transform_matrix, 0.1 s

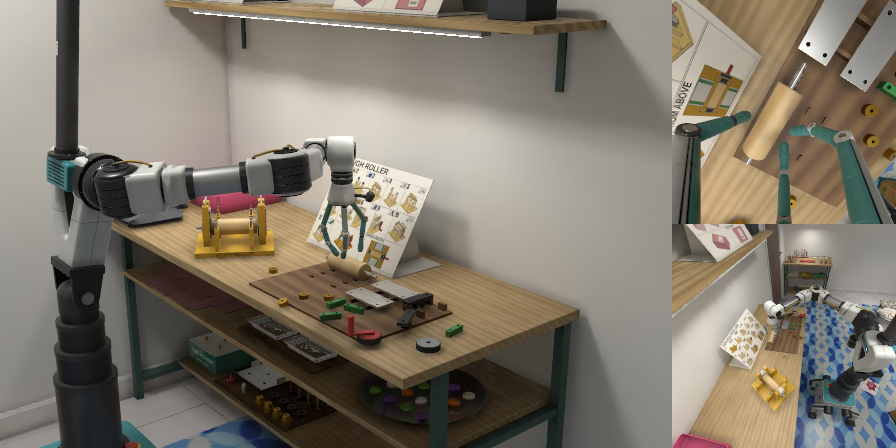R 678 -232 878, 0 0 -100, -100 -1 0, 50, tips 0 -63 200, 14 8 199, -13 8 199. Base. Camera -722 -2022 1663, 58 76 -29, 79 -61 -1
matrix: 0.007 -1.000 -0.001 0.678 -1.000 -0.007 0.001 -0.232 -0.001 0.001 -1.000 0.878; gripper: 0.050; thumb: 0.000 -0.063 0.200; index: 0.014 0.008 0.199; middle: -0.013 0.008 0.199
base: 0.000 0.000 0.000

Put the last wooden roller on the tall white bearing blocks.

matrix: 0.024 -1.000 0.003 0.678 -1.000 -0.024 -0.005 -0.233 0.005 -0.002 -1.000 0.849; thumb: 0.000 -0.064 0.200; index: 0.014 0.009 0.199; middle: -0.014 0.008 0.199
